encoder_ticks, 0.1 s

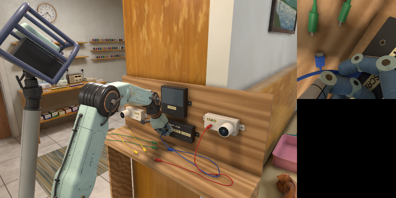R joints -14 7 91 -13 43 21, 581 101 914, 45 0 -89, 89 -1 45, 18, tips 0 29 101, 8 -8 125, -8 -8 125. Torso joints 53. Base. Camera -190 -503 1393, 71 66 -27, 68 -74 -3
1892,2129,3085,1897,2540,2286,18,0,29,101,8,-8,125,-8,-8,125,53,0,0,2048

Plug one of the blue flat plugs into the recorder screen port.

1895,2148,3059,1902,2545,2279,4,0,29,102,-6,-2,119,6,-2,119,53,0,0,2048
